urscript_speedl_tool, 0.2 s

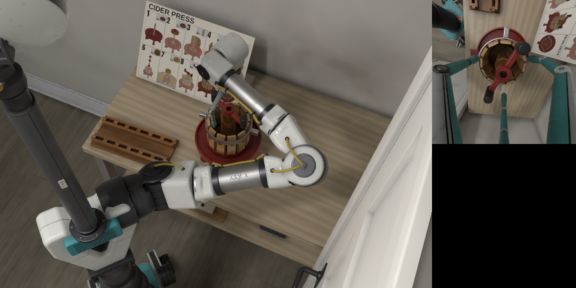R 37 1346 902, 2 100 2, 71 -2 71, 125, tips 0 -70 200, 59 34 200, -59 34 200. Base. Camera 1595, 0 87 50, 100 1 0

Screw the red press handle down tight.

speedl(in_tool([0.030, 0.045, -0.004, 0.03, 0.00, 0.00]), a=5)
rq_move(37)
set_thumb([0.000, -0.038, 0.000])
set_index([0.037, 0.021, 0.000])
set_middle([-0.037, 0.025, 0.000])
set_base([0.000, 0.000, 0.00])
